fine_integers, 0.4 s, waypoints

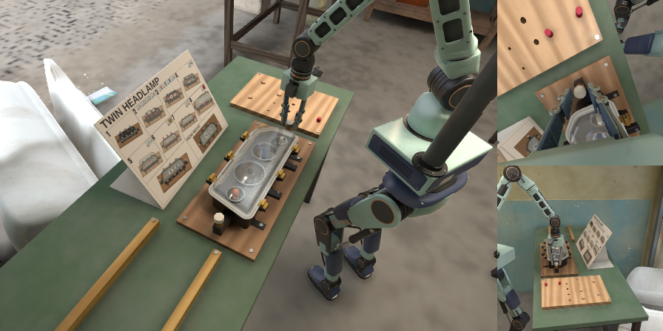R 329 286 78, 1 0 -100, -93 -37 -1, 36. Base. Camera -310 866 765, 56 -37 -74, -49 -87 6
32941,28564,7816,-25976,17546,-131,3595,0,0,0

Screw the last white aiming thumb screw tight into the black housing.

32923,28516,7798,-30959,5186,-104,3658,5,-2,0
